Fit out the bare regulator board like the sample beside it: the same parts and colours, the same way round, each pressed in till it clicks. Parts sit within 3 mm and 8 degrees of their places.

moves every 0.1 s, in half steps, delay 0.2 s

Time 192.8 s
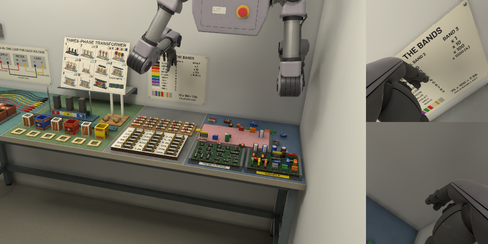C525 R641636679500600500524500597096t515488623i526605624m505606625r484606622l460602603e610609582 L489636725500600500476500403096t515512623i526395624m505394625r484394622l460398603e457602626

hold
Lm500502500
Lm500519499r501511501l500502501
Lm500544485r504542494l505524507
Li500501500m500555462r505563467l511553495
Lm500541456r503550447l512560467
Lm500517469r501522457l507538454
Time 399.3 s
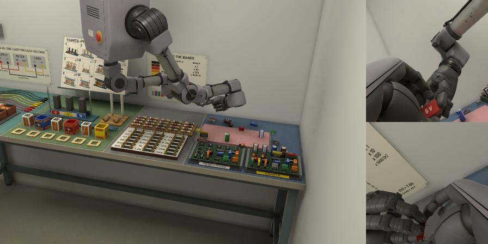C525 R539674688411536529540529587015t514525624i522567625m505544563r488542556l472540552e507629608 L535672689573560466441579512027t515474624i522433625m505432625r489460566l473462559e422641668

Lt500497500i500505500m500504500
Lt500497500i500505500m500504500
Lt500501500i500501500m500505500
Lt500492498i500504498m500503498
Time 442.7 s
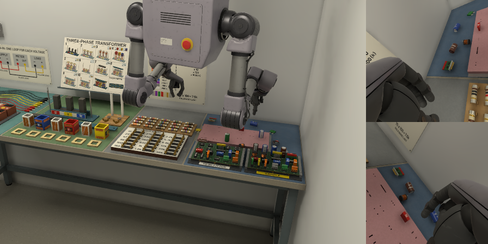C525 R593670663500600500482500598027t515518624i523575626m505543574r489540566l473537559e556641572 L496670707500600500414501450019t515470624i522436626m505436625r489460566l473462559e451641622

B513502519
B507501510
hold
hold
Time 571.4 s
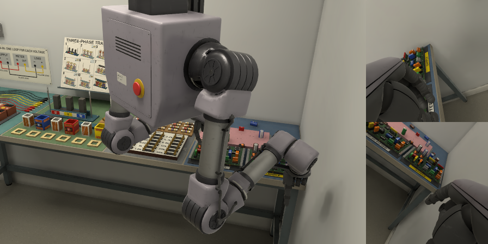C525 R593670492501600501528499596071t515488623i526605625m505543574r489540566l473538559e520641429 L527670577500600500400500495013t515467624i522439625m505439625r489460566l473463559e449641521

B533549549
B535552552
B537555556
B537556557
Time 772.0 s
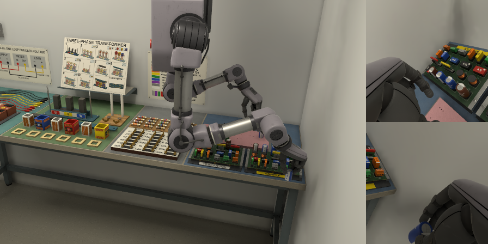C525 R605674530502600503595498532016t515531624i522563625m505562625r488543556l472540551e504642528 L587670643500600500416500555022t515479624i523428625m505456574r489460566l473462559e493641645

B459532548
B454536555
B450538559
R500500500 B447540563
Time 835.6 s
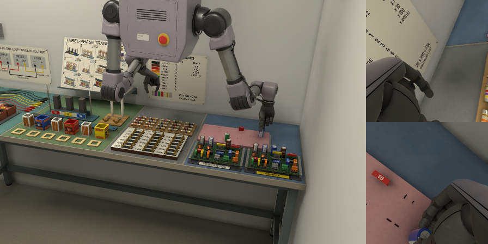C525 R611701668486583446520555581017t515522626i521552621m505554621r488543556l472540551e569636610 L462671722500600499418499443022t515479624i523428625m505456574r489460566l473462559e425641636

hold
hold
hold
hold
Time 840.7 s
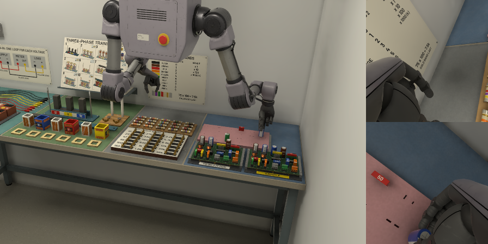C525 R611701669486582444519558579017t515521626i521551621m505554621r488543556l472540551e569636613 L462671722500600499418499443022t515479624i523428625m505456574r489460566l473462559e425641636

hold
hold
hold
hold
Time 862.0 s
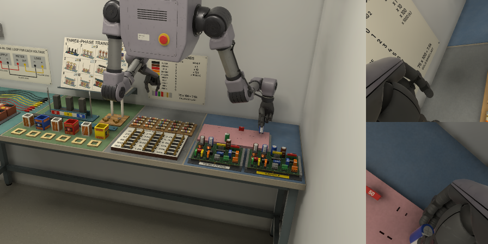C525 R612700676484576437518565574015t511530624i522558623m505562624r488543556l472540551e569634625 L463670724500600500418500443022t515479624i523428625m505456574r489460566l473462559e425641636

hold
Rt511543478i498480490m500476486
hold
R501500502498500501500
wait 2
Rt507537484i499483492m500480489r500500499
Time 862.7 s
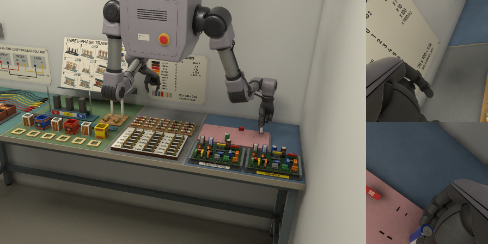C525 R612700676484576437518565574015t513529624i521558623m505561623r488543556l472540551e569634625 L463670724500600500418500443022t515479624i523428625m505456574r489460566l473462559e425641636

Rt506531488i499486494m500483491
hold
hold
hold
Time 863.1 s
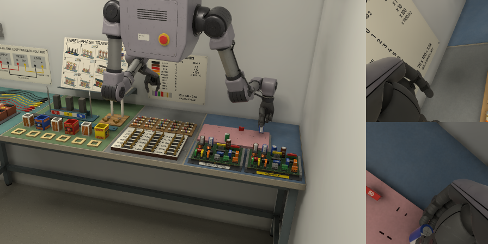C525 R612700676484576437518565574016t513528625i521558622m505560623r488543555l472540551e569634625 L463670724500600500418500443022t515479624i523428625m505456574r489460566l473462559e425641636

hold
hold
Rt504532488
hold
hold
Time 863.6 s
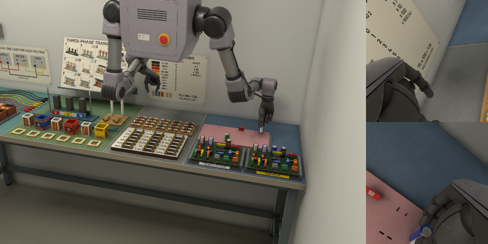C525 R612700676484576437518565574016t514528625i521558622m505560623r488543555l472540551e569634625 L463670724500600500418500443022t515479624i523428625m505456574r489460566l473462559e425641636

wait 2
R497500499
hold
Rt504532489i499486494
hold
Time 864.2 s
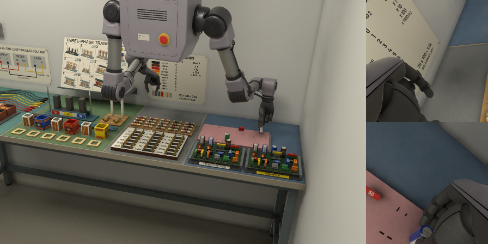C525 R612700676484576437518565574016t513528625i521557622m505560623r488543555l472540551e569634625 L463670724500600500418500443022t515479624i523428625m505456574r489460566l473462559e425641636

hold
R501484506 L500496500
R502468510500498500500 L500492500
R498460501502488504500 L501488502
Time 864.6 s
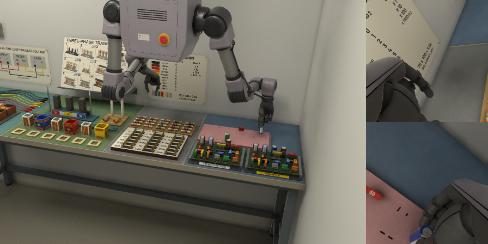C525 R611700676484576437518565574016t512527625i521556622m505560623r488543555l472540551e569634625 L463670724500600500418500443022t515479624i523428625m505456574r489460566l473462559e425641636

R491466484505478506500 L500488500
R485476472507470510500t506535486i499486493m500483490 L499490498
R482484464508466512500t506539483i499484492m500481489r500500501 L499490498
R482488464508466512500t507543480i499482491m500479488 L501488502
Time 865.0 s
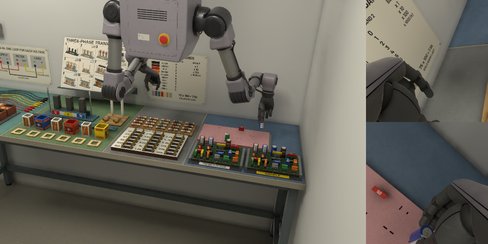C525 R611692676488577437510564576016t512527625i521556622m505560623r488543555l472540551e570634622 L463668724500600500418500443022t515479624i523428625m505456574r489460566l473462559e425641637

R481490462508466512500t508545478i499481490m500478487 L500488500
R483488462508464512500 L500490500
R483488462508464514500t510545478 L500490500
R483488462508466514500 L500490500
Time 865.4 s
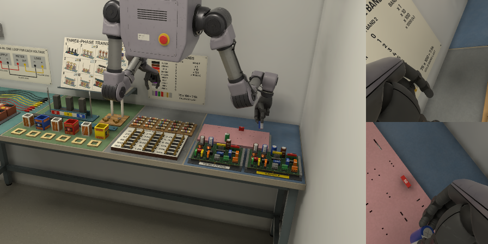C525 R607690668498580440485559579015t509527625i521555622m505560623r488543556l472540551e572635611 L463666724500600500418500443022t515479624i523428625m505456574r489460566l473462559e425641638

R483488462508466512500 L500488500
R483490462508464512500 L500490500
R483490462508464512500t512545478 L500490500
R483488462509466511500 L500488500
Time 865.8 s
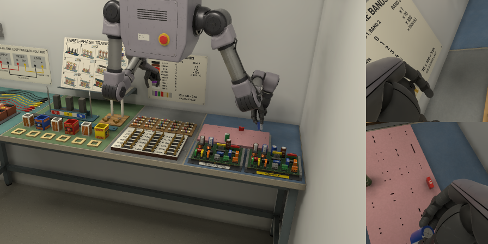C525 R604687660506584446459552575015t509528625i521555621m505560623r488543556l472540551e575633599 L463663724500600500418500443022t515479624i523428625m505456574r489460566l473462559e425642638

R483488462508466514500 L500488500
R484488463508466514500 L500490500
R485488463508466512500 L500490500
R485488461508466512500 L500490500
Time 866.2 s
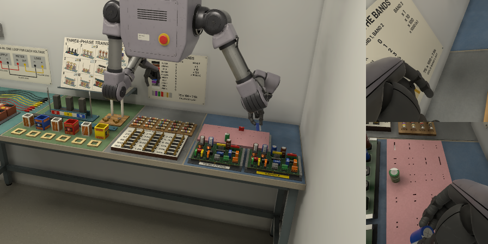C525 R600685652512588454436543564015t510527625i521555621m505560623r488543556l472540551e579628588 L463661724500600500418500443022t515479624i523428625m505456574r489460566l473462559e425642639

R483490462508466512500 L500488500
R483488462509466511500 L503488501
R485488461509464511500 L500490500
R487488462508466512500 L500490500
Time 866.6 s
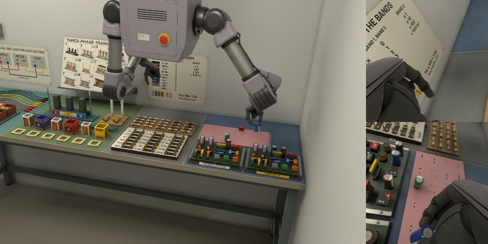C525 R596682645516592463418533547015t510527625i521555621m505560623r488543556l472540551e585621578 L463659724500600500418500443022t515479624i523428625m505456574r489460566l473462559e426642640

R485490461508466514500t512546477 L500488500
R485490463508466512500 L500490500
R485488461508464512500 L500490500
R483488462508464512500 L500488500
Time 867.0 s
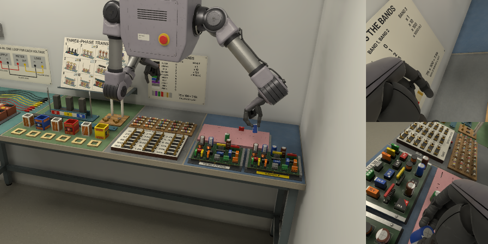C525 R593680637516595474406523526015t510527625i521555621m505560623r488543556l472540551e592610570 L463656724500600500418500443022t515479624i523428625m505456574r489460566l473462559e426642641

R485488461508464512500t511542481i499484491m500480488 L500488500
R487488462508466512500t510535486i499487493m500483490r500500499 L500490500
R485488461510466513500 L500490500
R485490463510466513500t507534487i499487494m500484491 L500488500
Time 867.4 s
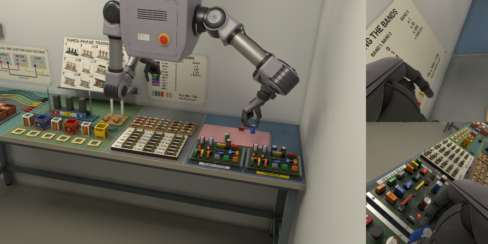C525 R589678629514598484401514501015t511527625i521555622m505560622r488543556l472540551e599598566 L463654724500600500418500443022t515479624i523428625m505456574r489460566l473462559e427642642

R485488463508464512500t505536486i499485494m500483491 L500488500
R486488465508466512500t505535486m500484491 L498490501
R489490466507468510500t504533487i499486493 L500492500
R494494476505478506500t505538484i499484492m500482490e544416570 L503494501
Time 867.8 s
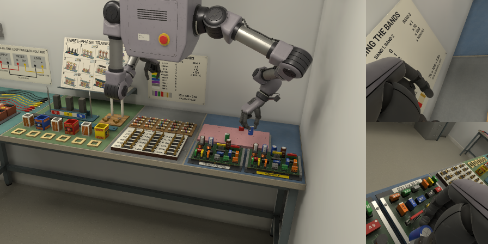C525 R586675621508599494403506475016t514527625i521556622m505559622r488543555l472540551e608581567 L463652724500600500418500443022t515479624i523428625m505456574r489460566l473462559e427642644

Rt506542481i499482491m500480489e523458542
Rt507546477i498480490m500479487
R500498500t507541482i499483492m500481489 L499500498
Rt506534487i499487494m500484491e499500498
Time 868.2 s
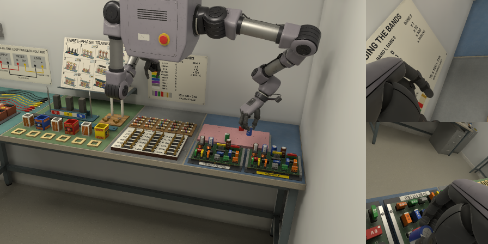C525 R584674616504600499408503460016t513527625i521556622m505559622r488543555l472540551e617565579 L463650724500600500418500443022t515479624i523428625m505456574r489460566l473462559e427642645

Rt507533488e497506493
Re498504496
Re500502500
Re500502500
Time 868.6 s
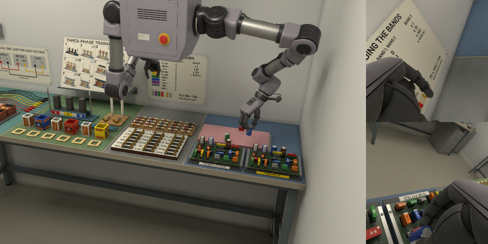C525 R584674616504600499408503461016t512527625i521556622m505560622r488543555l472540551e617564578 L463650724500600500418500443022t515479624i523428625m505456574r489460566l473462559e427642644

hold
Rt505534487 B498500504
B493500513
B487500523
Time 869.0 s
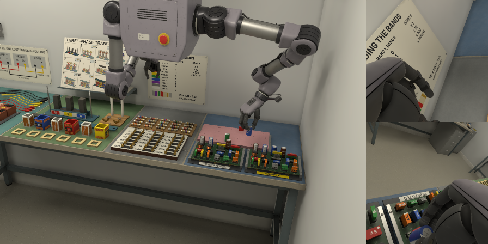C525 R584674616504600499408503461016t513527625i521556622m505559622r488543555l472540551e617565578 L463650724500600500418500443022t515479624i523428625m505456574r489460566l473462559e427642644

B482500534
B477499544
B472499553
B467498560
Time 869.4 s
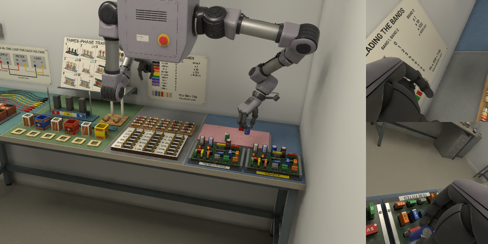C525 R581674619504600499412503453016t512527625i521556622m505559622r488543555l472540551e618565583 L452650716500600500423500437022t515479624i523428625m505456574r489460566l473462559e424642636

B464498567
B461498572
B460497576
B457497580
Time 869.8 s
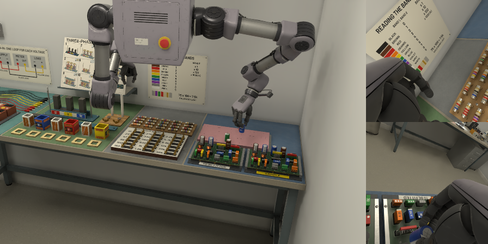C525 R576674623504600499422503438016t512527625i521556622m505559622r488543555l472540551e618565594 L431650695500600500436500424022t515479624i523428625m505456574r489460566l473462559e418642613

B458497579
B457497581
B458497580
B459497577
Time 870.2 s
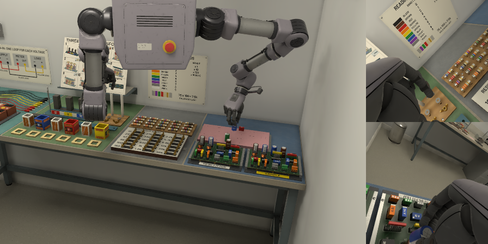C525 R567674628504600500439503421016t512527625i521556622m505559622r488543555l472540551e616565609 L410650664500600500455500411022t515479624i523428625m505456574r489460566l473462559e416642581

B462498570
B466498563
B469498559
B474499550
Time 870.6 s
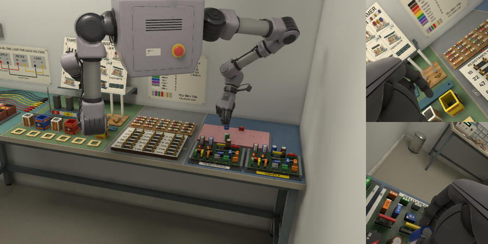C525 R559674630504600501458503409016t512527625i521556622m505559622r488543555l472540551e610565623 L397650630500600500476500403022t515479624i523428625m505456574r489460566l473462559e422642550

B478500542
B483500531
B489500521
B495500510
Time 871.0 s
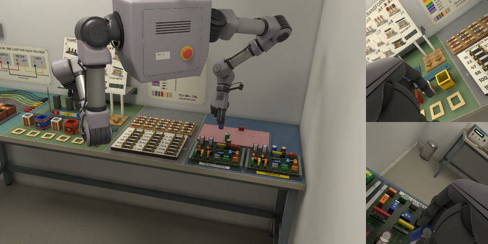C525 R553674631504600502470503405016t512527625i521556622m505559622r488543555l472540551e604565632 L393650610500600500489500401022t515479624i523428625m505456574r489460566l473462559e430642531

hold
hold
Rt504534487i499486493m500485492
hold
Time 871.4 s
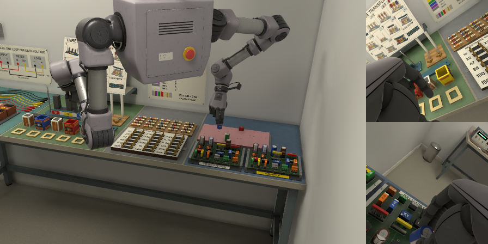C525 R552674631504600502474503404016t512527625i521556622m505559622r488543555l472540551e602565634 L392650603500600500493500400022t515479624i523428625m505456574r489460566l473462559e432642526

hold
R502512504
R500524504
R495532498t508536486i499486493m500483491r500500501
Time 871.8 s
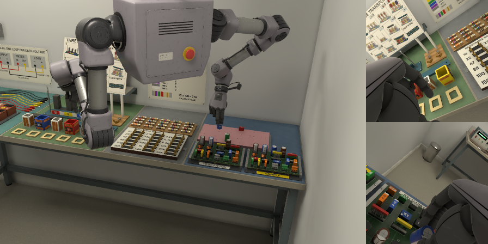C525 R552674632504600502474503403015t510527625i521555621m505560622r488543555l472540551e602565634 L392650604500600500493500400022t515479624i523428625m505456574r489460566l473462559e432642526

R495532504502500499500t509540483i499484492m500481489
R497530503t510544479i499482491m500479488
R498532501t510546477i499481490m500478487
R496534502
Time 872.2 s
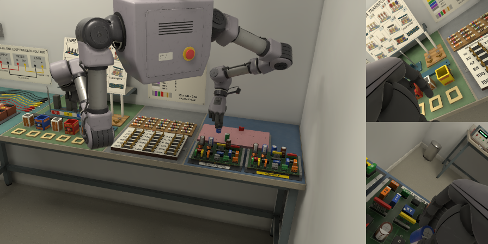C525 R551680632503600502473503404015t510527625i521555621m505560622r488543556l472540551e605589612 L392650604500600500493500400022t515479624i523428625m505456574r489460566l473462559e432642526

R497546503
R499552503
R497534499
Rt512546478
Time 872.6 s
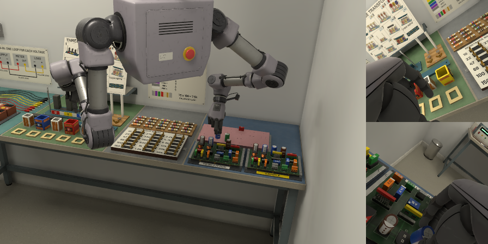C525 R551689633503600502473503404015t508528625i521555621m505560622r488543556l472540551e599605601 L393650603500600500493500400022t515479624i523428625m505456574r489460566l473462559e432642526

hold
hold
R506504495502512499500
R511508491504524500500t513546477
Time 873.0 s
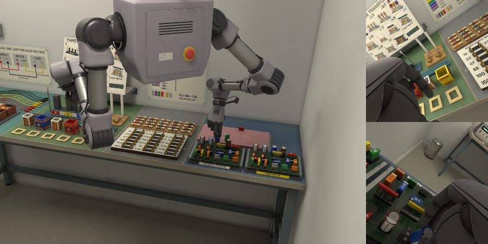C525 R551692633504600503474503404015t509528625i521555621m505560622r488543556l472540551e595611597 L393650603500600500493500400022t515479624i523428625m505456574r489460566l473462559e432642526

R515510489505526502500
R511512491503520503500
R506516493501512502500t511544480i499483491m500479488
R501516497t509537485i499486493m500483490r500500499
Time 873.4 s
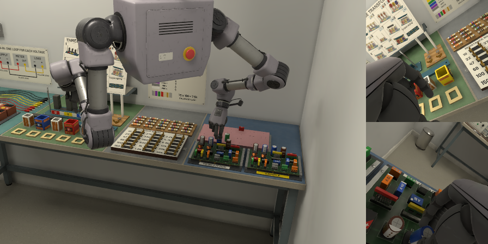C525 R553694631504600505459506409015t511527625i521555621m505560622r488543556l472540551e600605598 L393650603500600500493500400022t515479624i523428625m505456574r489460566l473462559e432642526

R499514498t509534487i499487494m500484491
R500510500t508534487
R500508500
R500510500t507539484i499485493m500482490
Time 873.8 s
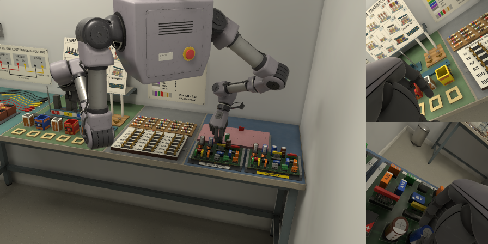C525 R553697630503600505456506410016t512527625i521555621m505559622r488543555l472540551e599606596 L393650603500600500493500400022t515479624i523428625m505456574r489460566l473462559e432642526

Rt508543480i499483491m500481489
Rt509547477i499481490m500479488
hold
hold
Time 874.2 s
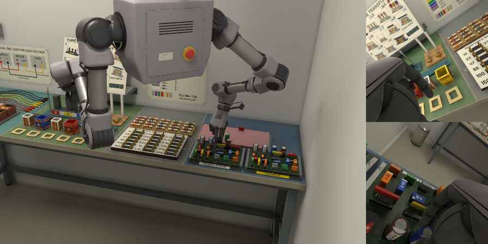C525 R553697630503600505456506410015t512527625i521555621m505559622r488543555l472540551e599606596 L393650604500600500493500400022t515479624i523428625m505456574r489460566l473462559e432642526

R501502502
R501496502
R500496500
Rt508541482i499484492m500481489
Rt507534487i499487494m500484491
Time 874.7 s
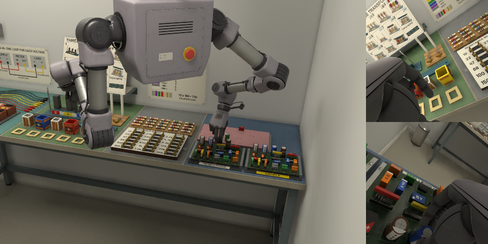C525 R553697630503600505456506410015t512527625i521555621m505559622r488543555l472540551e599605596 L393650603500600500493500400022t515479624i523428625m505456574r489460566l473462559e432642526

hold
hold
R501504502
R501508502
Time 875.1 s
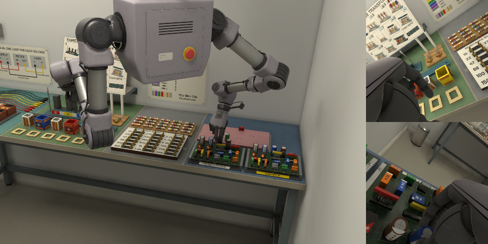C525 R553696630503600505456506410016t512527625i521555621m505559622r488543555l472540551e600605596 L393650603500600500493500400022t515479624i523428625m505456574r489460566l473462559e432642526

R500508500
R500510500t507539484i499485493m500482490
Rt508543481i499483492m500481489r500500501
Rt508547477i499481490m500479488
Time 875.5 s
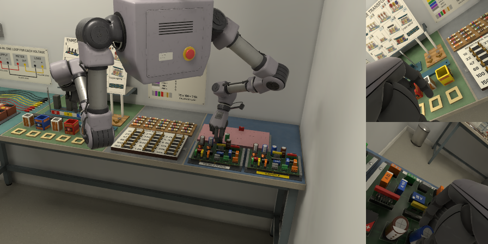C525 R553697630503600505456506410016t512527625i521555621m505559622r488543555l472540551e599606596 L393650603500600500493500400022t515479624i523428625m505456574r489460566l473462559e432642526

hold
hold
R500498500t510543480i499483491m500480488
R501486502t510536486i499487494m500483491r500500499
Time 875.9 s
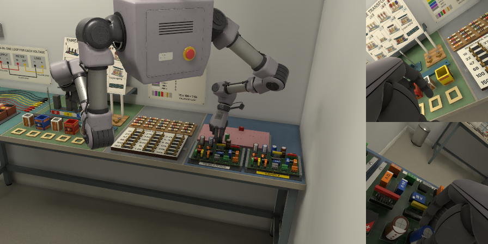C525 R553697630503600505456506410015t510527625i521555621m505560622r488543556l472540551e599607596 L393650603500600500493500400022t515479624i523428625m505456574r489460566l473462559e432642526

R493482510t510537485
R487484515t508534487i499488494m500484491
R488490512t507533489i499489495m500485492
hold
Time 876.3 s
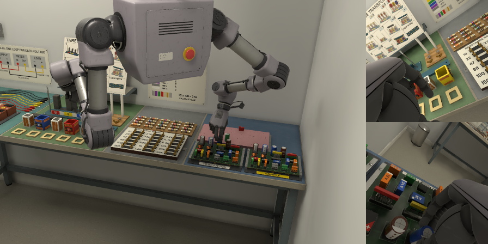C525 R553696631503600505456506410015t511527625i521555621m505559622r488543555l472540551e600605597 L393650603500600500493500400022t515479624i523428625m505456574r489460566l473462559e432642526

hold
hold
R505502491503488501500
R511504484504480500500
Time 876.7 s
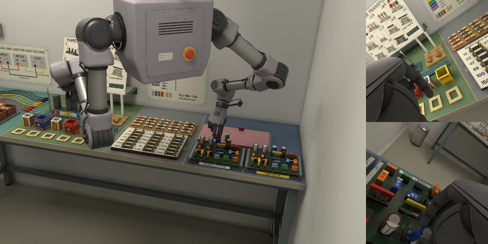C525 R552694633503600505456506410016t512527625i521555621m505559622r488543555l472540551e599605598 L393650603500600500493500400022t515479624i523428625m505456574r489460566l473462559e432642526

R509508485503484501500
R504512494502492499500
R502508499502496499500t505532488r500500501
R499502498500498500500
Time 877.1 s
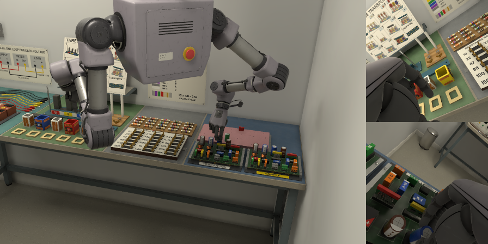C525 R553695630502600507465507407016t512527625i521555621m505559622r488543555l472540551e599606596 L393650603500600500493500400022t515479624i523428625m505456574r489460566l473462559e432642526

hold
hold
R501502502
R501504502
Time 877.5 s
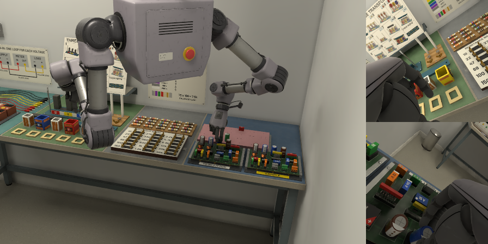C525 R553696630502600507467508406016t511527625i521555621m505559622r488543556l472540551e598608594 L393650603500600500493500400022t515479624i523428625m505456574r489460566l473462559e432642526

R501504502
R500506500
R500506500
R500506500
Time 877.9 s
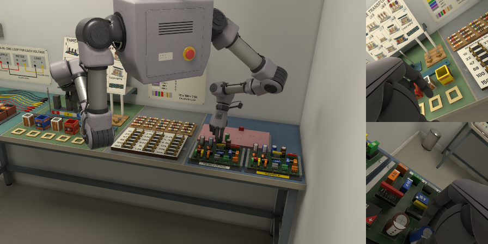C525 R553697631502600507467508406016t511527625i521555621m505559622r488543556l472540551e597609594 L393650603500600500493500400022t515479624i523428625m505456574r489460566l473462559e432642526

R500504500
Rt506534487i499488494
Rt507538484i499486493m500483490
Rt508542481i499484492m500481489
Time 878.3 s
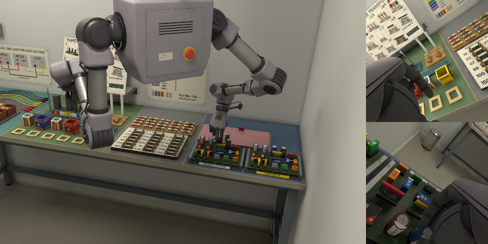C525 R553698630502600507467508406016t511527625i521555621m505559622r488543556l472540551e596610593 L393650603500600500493500400022t515479624i523428625m505456574r489460566l473462559e432642526

Rt508544480
R498496501m500480488
R498490501i499484491
R501490502t509541482i499485492m500481489
R503496501t508533488i499488495m500484492r500500499
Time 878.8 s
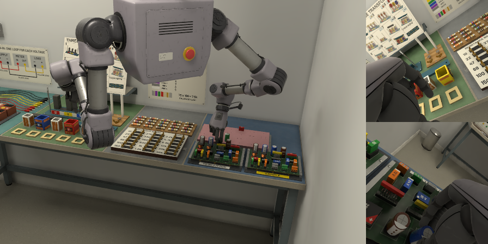C525 R553698630503600507467508406015t511527625i521555621m505560622r488543556l472540551e597609594 L393650603500600500493500400022t515479624i523428625m505456574r489460566l473462559e432642526

R503500501t508532489i499489495m500485492
hold
Rt506532488
hold
